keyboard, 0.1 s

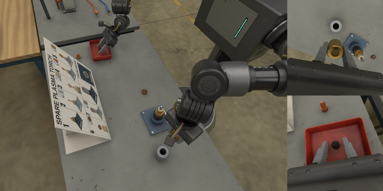R -198 752 802, -62 75 -22, -33 0 95, 41. L 160 582 214, 0 100 0, -61 0 79, 37. Camera 1629, 7 84 54, 100 -8 0

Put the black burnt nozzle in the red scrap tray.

R> a1 r16 s1 L> x37
